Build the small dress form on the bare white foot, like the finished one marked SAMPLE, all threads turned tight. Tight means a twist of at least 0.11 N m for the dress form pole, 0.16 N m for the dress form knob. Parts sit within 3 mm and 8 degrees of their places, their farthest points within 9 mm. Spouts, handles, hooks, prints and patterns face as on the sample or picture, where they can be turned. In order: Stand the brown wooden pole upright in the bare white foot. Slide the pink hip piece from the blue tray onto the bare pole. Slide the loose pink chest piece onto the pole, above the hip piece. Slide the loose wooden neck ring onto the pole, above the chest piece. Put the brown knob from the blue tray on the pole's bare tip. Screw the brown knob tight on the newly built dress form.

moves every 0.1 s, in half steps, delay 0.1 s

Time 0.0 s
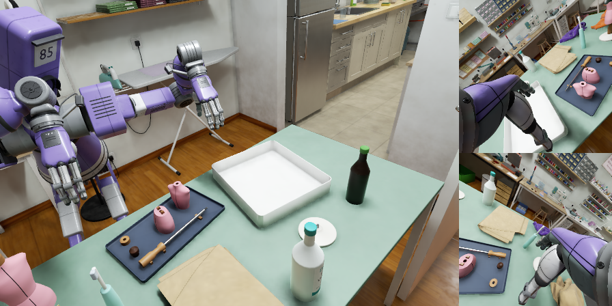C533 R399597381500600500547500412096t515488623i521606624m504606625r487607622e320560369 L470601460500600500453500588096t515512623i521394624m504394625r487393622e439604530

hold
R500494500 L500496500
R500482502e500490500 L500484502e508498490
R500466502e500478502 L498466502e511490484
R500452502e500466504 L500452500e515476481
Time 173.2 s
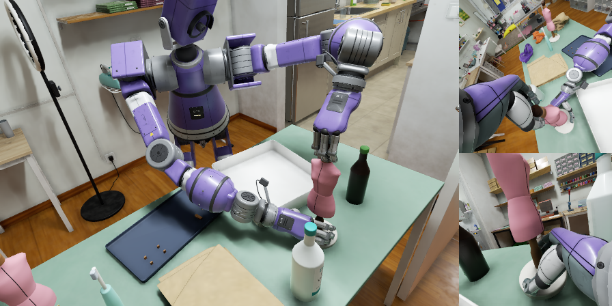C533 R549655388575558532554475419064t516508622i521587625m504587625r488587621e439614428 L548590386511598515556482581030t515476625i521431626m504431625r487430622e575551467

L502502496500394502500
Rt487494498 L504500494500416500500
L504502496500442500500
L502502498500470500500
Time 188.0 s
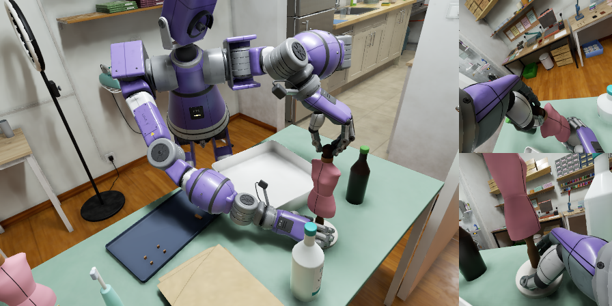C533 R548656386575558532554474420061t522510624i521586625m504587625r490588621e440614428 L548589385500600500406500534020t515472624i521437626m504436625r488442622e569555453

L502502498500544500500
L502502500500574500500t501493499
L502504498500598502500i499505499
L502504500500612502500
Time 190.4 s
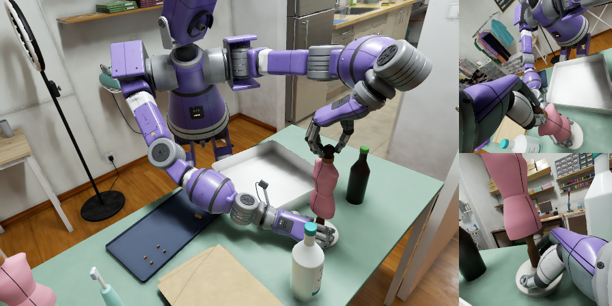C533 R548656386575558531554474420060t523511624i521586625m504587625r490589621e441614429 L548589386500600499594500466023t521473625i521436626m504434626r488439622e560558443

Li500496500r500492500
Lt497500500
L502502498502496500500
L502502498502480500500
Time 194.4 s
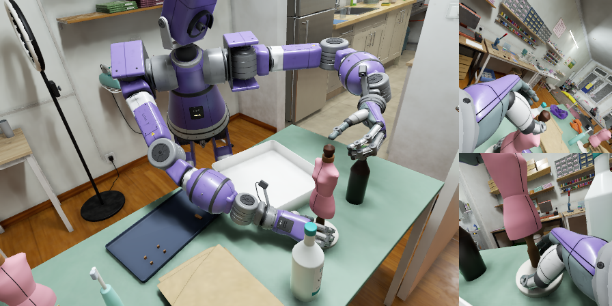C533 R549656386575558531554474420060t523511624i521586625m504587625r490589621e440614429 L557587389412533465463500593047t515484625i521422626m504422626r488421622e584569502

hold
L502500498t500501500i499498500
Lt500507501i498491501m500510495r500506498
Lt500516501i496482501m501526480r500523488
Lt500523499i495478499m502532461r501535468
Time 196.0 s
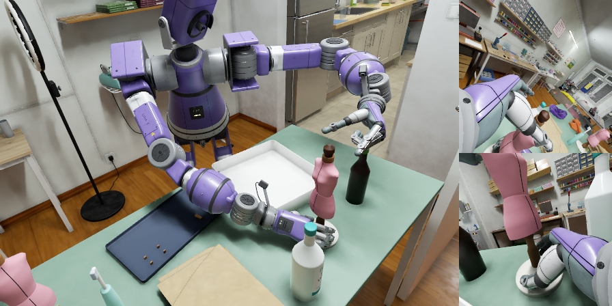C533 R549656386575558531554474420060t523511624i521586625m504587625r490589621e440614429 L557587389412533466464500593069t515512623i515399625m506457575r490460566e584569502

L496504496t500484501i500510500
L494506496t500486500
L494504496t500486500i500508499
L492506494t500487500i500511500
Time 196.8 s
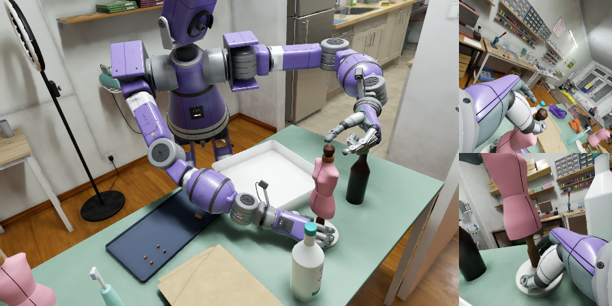C533 R549656386575558531554474420060t523511624i521586625m504587625r490589621e440614429 L554588388412533466464500593027t515483624i515424625m506457575r490460566e584569501

L492506494t500498500
L492506494i500503500
L492506496t501489499i501512498m500500498r500500498
L490506496t500498500i500502500m500499500r500500499
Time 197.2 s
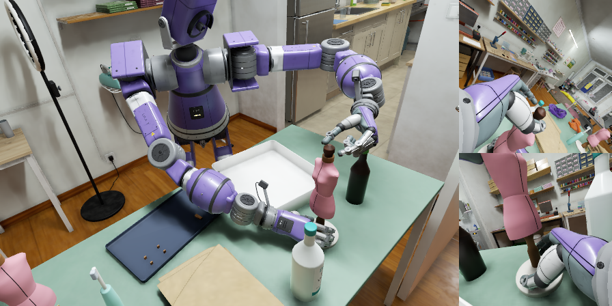C533 R549656386575558531554474420060t523511624i521586625m504587625r490589621e440614429 L552589387412532466464500593024t515481624i516427625m506457575r490460566e584569500

L492506494i499498500
L494504494i499494501r500500501
hold
L500502498
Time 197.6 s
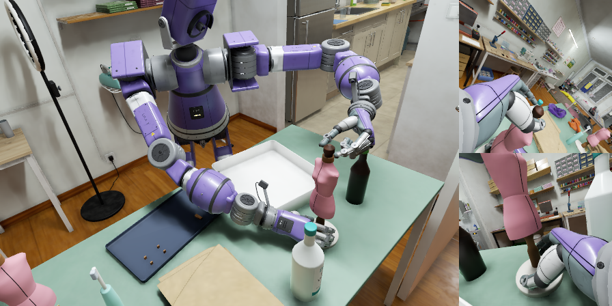C533 R549656386575558531554474420060t523511624i521586625m504587625r490589621e440614429 L550590386412533466464500593022t515479624i515427625m506456574r490460566e584569499

hold
Lt500494500i500506500
Lt500489500i500512500
Lt499488500i500513500
Lt500489500i500506500
Lt500494498i501509497m500500499
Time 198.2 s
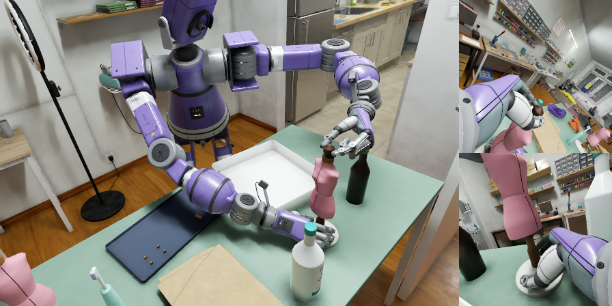C533 R549656386575558531554474420060t523511624i521586625m504587625r490589621e440614429 L550590386412533466464500593011t515472625i515435626m506456574r490460566e584569499

Lt502478492i504525490m500500497r500500497
Lt504465483i507537480
Lt505460480i508539478m500500497r500500497
L502502498500504500500t505459479i509541477m500500497r500500497
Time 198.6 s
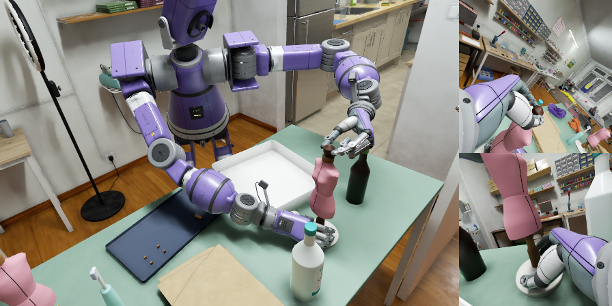C533 R549656386575558531554474420060t523511624i521586625m504587625r490589621e440614429 L550590386412533465464500593009t515471624i515437625m506456572r490460564e584569499

L502502496500512500500m500500497
L502502494500522500500m500500497r500500497
L502502492500532500500m500500497r500499497
L504502490500538500500
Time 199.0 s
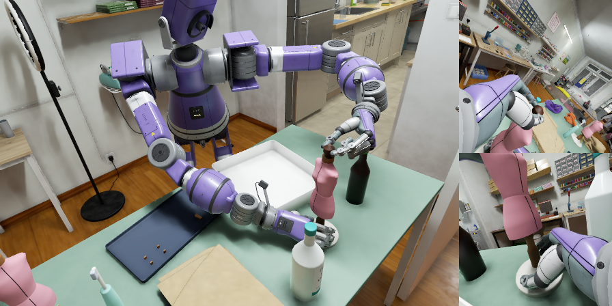C533 R549656387575558531554474420060t523511624i521586625m504587625r490589621e441614429 L550590386409533475473500596009t515470624i515437625m506456568r490460560e584570496

L502502490500540500500m500500497r500499497
L502502490502540500500
L500502490502540500500m500500497r500499498e481518425
L500502490500536500500i508540478m500500497e479522427
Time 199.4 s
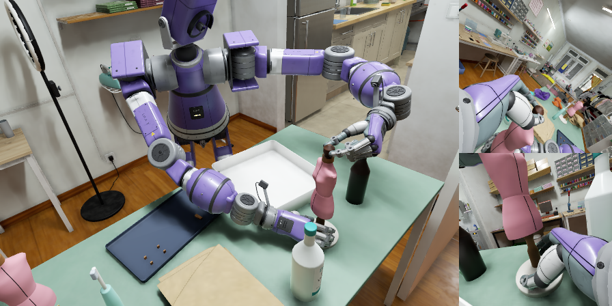C533 R549656387575558531554474420060t523511624i521586625m504587625r490589621e440614429 L550590385406533500500500600009t516470624i515437625m506455565r490459557e583571484

L498502494500530500500
L498500498500520500500i508538479r500499499
L500500498
hold
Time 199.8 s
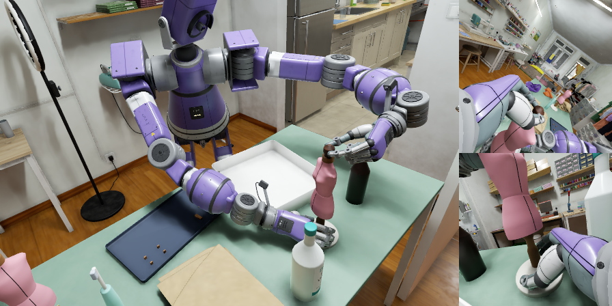C533 R549656386575558531554474420060t523511624i521586625m504587625r490589621e440614429 L550590385407533516517500599009t517471625i515438625m506455563r490457556e579574472

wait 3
L500500500
hold
hold
L500500500t501477492i504521492
Lt501500500i500501500
Lt500501500i500499500
Lt500501500i499499500
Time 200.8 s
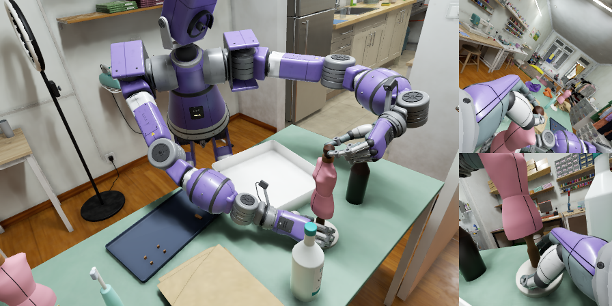C533 R549656386575558531554474420060t523511624i521586625m504587625r490589621e440614429 L550590385407533516517500599010t517472625i516438625m506455563r490457555e579574471

L500502500502502500500t500501500i500499500
Lt500502500i500499500
L502502498t499508500i500492500m500501504r500502504
Lt499506500i500490500m500501506r500501505
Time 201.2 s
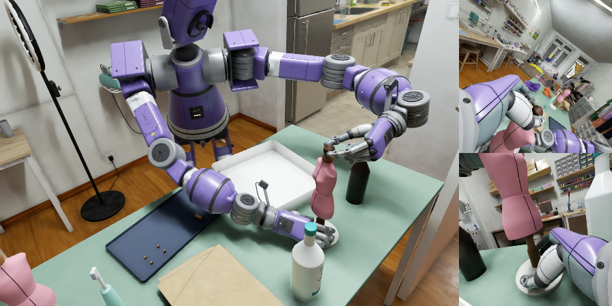C533 R549656387575558531554474420060t523511624i521586625m504587625r490589621e441614429 L550590385407533517518500598014t517474625i515434625m506455563r490457555e579574471

Li500492500m500499507r500500506
Lt499500499i500499500m500500506r500501506
Li500503500m500500505r500501505
Li500503500m500501504r500502504
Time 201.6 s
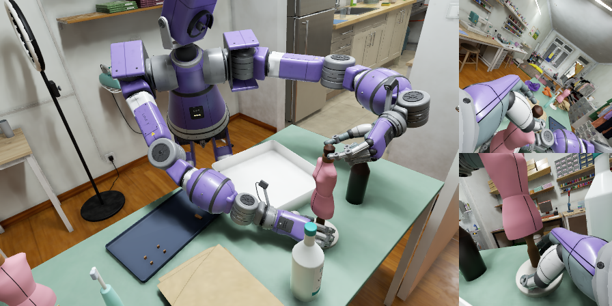C533 R549656387575558531554474420060t523511624i521586625m504587625r490589621e441614429 L550590385407533517518500598024t516479625i515425625m506456569r490458561e579574471

Lm500500502
Lm500500501
Lm500500501
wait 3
L502504496
hold
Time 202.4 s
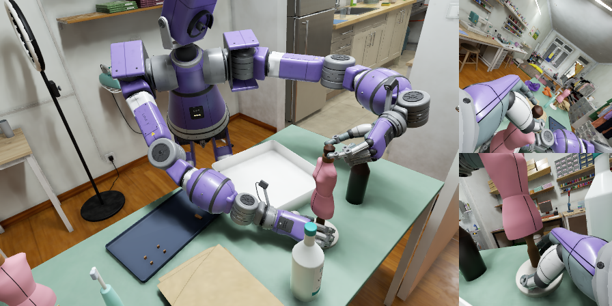C533 R549656387575558531554474420060t523511624i521586625m504587625r490589621e441614429 L550590385407533517518500598021t515479624i515428625m506457574r490460566e579574471

L502502498
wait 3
Lt500498500i500503500
Lt500493500i500508500
Lt500489500i500512500
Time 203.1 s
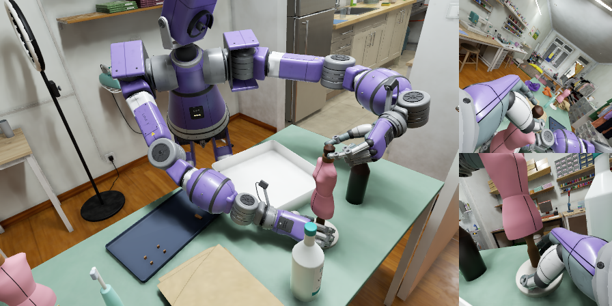C533 R549656387575558531554474420060t523511624i521586625m504587625r490589621e441614429 L550590385407533517518500598020t515478624i515429625m506457574r490460566e579574471

Lt500490500i501512500
Li500501500
L502502498t502487496i503515494m500500498r500499499
Lt503472488i505530485m500500497r500500497
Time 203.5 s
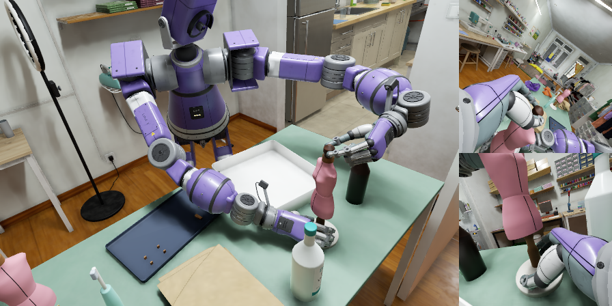C533 R549656387575558531554474420060t523511624i521586625m504587625r490589621e441614429 L550590385407533517518500598010t515471625i515435626m506457574r490460566e579574471

Lt505462480i508540477
L502500498500502502500i507538478m500500497r500500497
L502500496500508502500t505461481i507539478m500500497r500500497e491510482
L502500494500516500500m500500497e481512463
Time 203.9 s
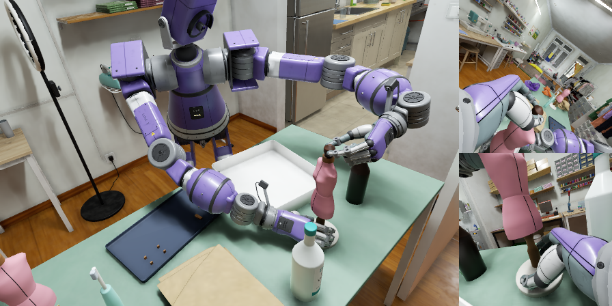C533 R549656387575558531554474420060t523511624i521586625m504587625r490589621e441614429 L550590385407532518519500598008t515470623i516437625m507457571r490460562e579574470

L502502492500524500500i508539478m500500497r500500497
L502502492500530500500
L502502492500530500500t505460480i508538479m500500497r500499497e445502414
L500500496500524500500e449502428
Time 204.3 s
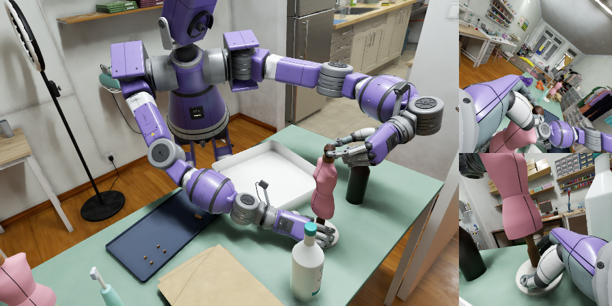C533 R549656387575558531554474420060t523511624i521586625m504587625r490589621e440614429 L550590384412533533535500594009t516472624i516439624m507456567r490460559e573576459

Li508537480m500500497r500499498
hold
hold
Lt503458479m500499498r500499499
Lt502468487i506529487m500499499
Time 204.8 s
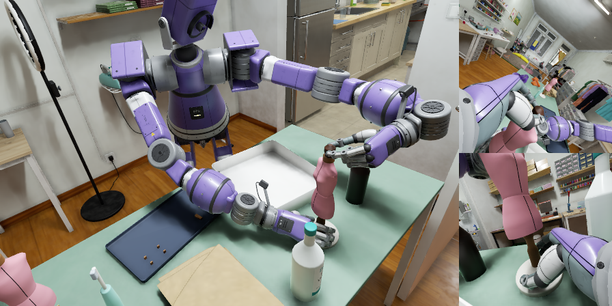C533 R549656387575558531553474420060t523512624i521586625m504587625r490589621e440614429 L550590384414533539542500591009t517472624i516439624m507456564r490459557e567577451

Lt500488497i501510497
Lt500501500i500499500m500501501r500501501
Li500498500
Lt500501499i500498500
Lt500502500i500499500
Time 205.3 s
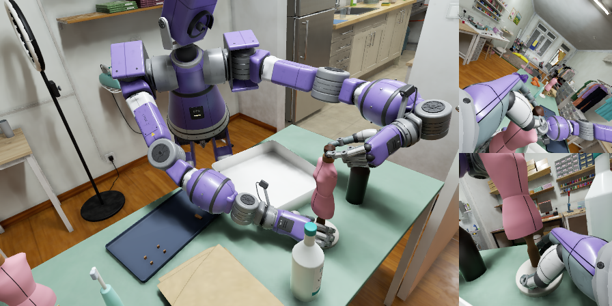C533 R549656387575558531553474420060t523512624i521586625m504587625r490589621e440614429 L550590384414533540542500591013t517474625i515437624m507456564r490459557e567577450

Lt500506499i500495500m500500502r500500501
Lt499506500i500491501m500500506r500501505
Lt499503500i500491501r500501506
Li500496500m499500506r500501506
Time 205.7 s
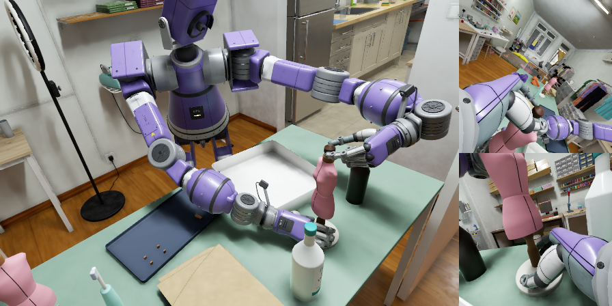C533 R549656387575558531553474420059t523512624i521586625m504587625r490590621e440614429 L550590385414533540543500590021t516480624i515429625m507457568r490460560e567576450

Lt499499500i500501500m499500505r500500504
Li500502500r500500503
hold
Lt500499500
hold
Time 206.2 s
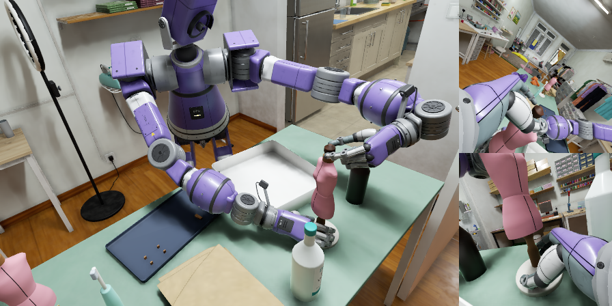C533 R549656387575558531553474420059t523512624i521586625m504587625r490590621e440614429 L550590385414533540543500590021t515479624i515428625m506457573r490460566e567576450

Rr498498501 Lt500503500i500496500
R498514504t492495500i500501500m500501500r498499501 L504498496t500509500i500491500
R498510504t492493500i500503500m500502500r498500501 L506494496500500498500
R498502502t492492500i500504500m500503500r498501501 L508488494498502496500m500500501
R498496502t491491500 L512482492498500496500
R498490502t491490500r498501500 L514472495496500494500
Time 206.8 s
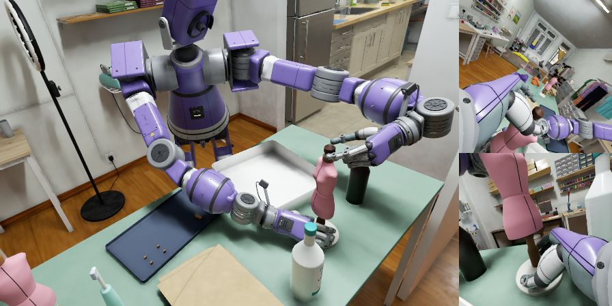C533 R549656387575558531553474420062t522511624i521588625m504588625r490590621e440614428 L551589384415534540543500590033t515487624i515420625m506457574r490460566e565575448

R496486502t491491500r499500500 L514468501496500490500
R498486502t492492499 L512462510495500486500
R498490500 L509460522493500484500
R494494498t501501500 L509454538489500480500
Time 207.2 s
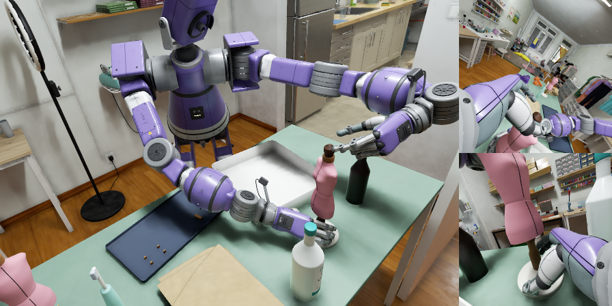C533 R548654387575558532554475420073t512501624i521590625m504590625r488591622e437612425 L554582384417540539543499590034t515487624i515419625m506457574r490460566e565570447

R486496495t504503501 L504450550489500478500
R474492489t504504501 L500450556489500476500
R463490485 L498450556487500475500
R451482480 L498456552489500478500
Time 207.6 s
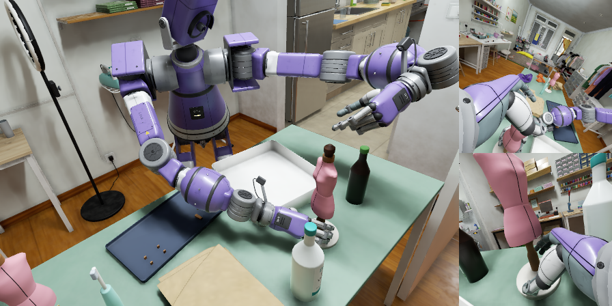C533 R547653386574559532554475420073t514502624i521590625m504590625r488591622e434611424 L555574392424554536543499590034t515487624i515419625m506457574r490460566e575566462

R447474478 L500462544491500482500
R443460478 L501472532493502486500
R445448482502498500500 L499482520496502492500
R445432482506500502500 L500492510498500496500
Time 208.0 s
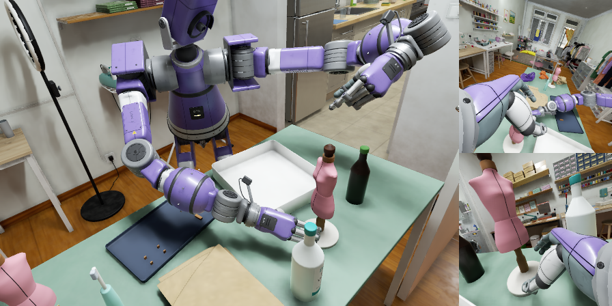C533 R535647382574559532554475420071t515504625i521590625m504590625r488591622e423607418 L555566402434568531543500590034t515487624i515419625m506457574r490460566e580563473

R450424486508500504500
R456418488510500508500
R464422491514498509500
R474438493512498506500e481420483
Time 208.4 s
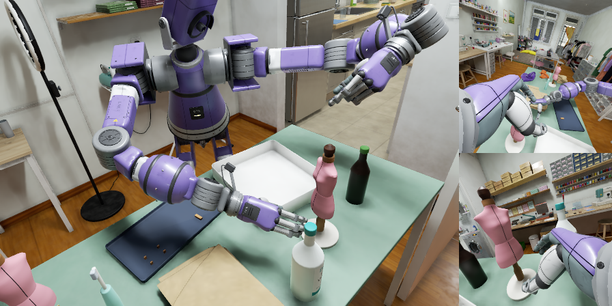C533 R525633379573559534555480419071t515504625i521590625m504590625r488591622e411589409 L555565403435570530543500590034t515487624i515419625m506457574r490460566e580563474

R484462495508498504500
R492482498
R498494500
hold
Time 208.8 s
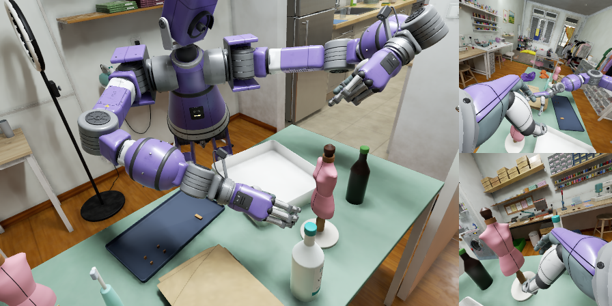C533 R521623378571560538556487418071t515504625i521590625m504590625r488591622e408578407 L555565403435570531543500590034t515487624i515419625m506457574r490460566e580563474

hold
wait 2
L498498500
L498498502
hold
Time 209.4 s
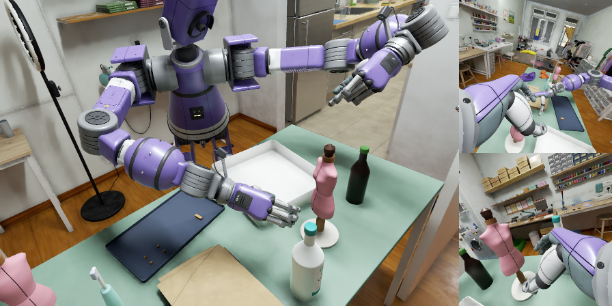C533 R521623378570560539556487418071t515504625i521590625m504590625r488591622e408578407 L555565403435570531543500590034t515487624i515419625m506457574r490460566e580563474

hold
hold
hold
hold
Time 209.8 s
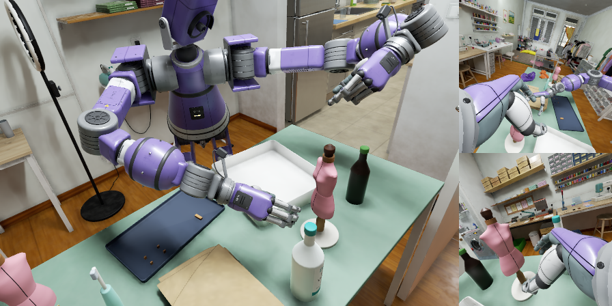C533 R521623378570560539556487418071t515504625i521590625m504590625r488591622e408578407 L555565404435570531543500590034t515487624i515419625m506457574r490460566e580563474

hold
hold
hold
hold
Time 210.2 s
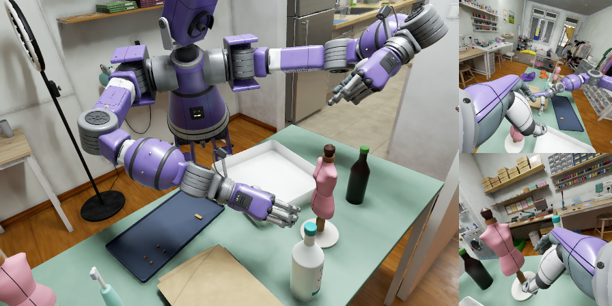C533 R521623378570560539556487418071t515504625i521590625m504590625r488591622e408578407 L555565404435570531543500590034t515487624i515419625m506457574r490460566e580563474

done
